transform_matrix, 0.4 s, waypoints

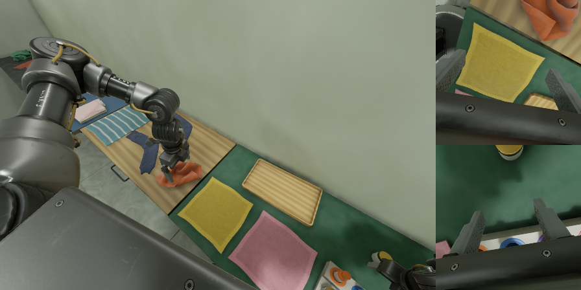R 399 -463 97, 26 -9 -96, -35 -94 0, 67. L 401 330 260, 0 0 -100, 100 0 0, 110. Base. Head 25 48. Camera 123 33 815, 61 28 -75, 42 -91 0
right matrix: 0.900 -0.348 0.262 0.399 -0.336 -0.937 -0.093 -0.463 0.278 -0.005 -0.961 0.097; gripper: 0.067
left matrix: 0.001 1.000 0.000 0.401 1.000 -0.001 0.003 0.330 0.003 0.000 -1.000 0.260; gripper: 0.110
base: 0.000 0.000 0.000
head: 0.429 0.841

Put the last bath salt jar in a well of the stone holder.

right matrix: 0.935 -0.355 0.002 0.486 -0.355 -0.935 0.003 -0.516 0.001 -0.003 -1.000 0.075
left matrix: 0.000 1.000 0.000 0.400 1.000 0.000 0.002 0.330 0.002 0.000 -1.000 0.260
